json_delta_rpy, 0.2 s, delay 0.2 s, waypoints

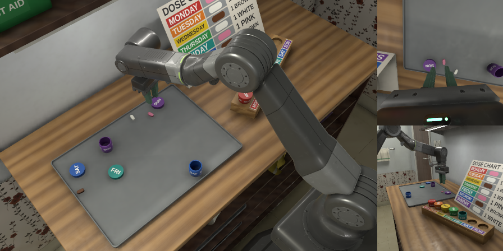R 707 113 935, 0 -1 -100, -26 97 -1, 23. Base. Camera 45 540 1856, 44 -39 -81, -68 -74 -2

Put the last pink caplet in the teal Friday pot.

{"arm": {"position": {"x": 4.1, "y": 15.3, "z": -18.8}, "rotation": {"roll": 0.5, "pitch": -0.3, "yaw": -3.0}}, "base": {"forward": -0.2, "left": -0.1, "turn_left": 0.0}}
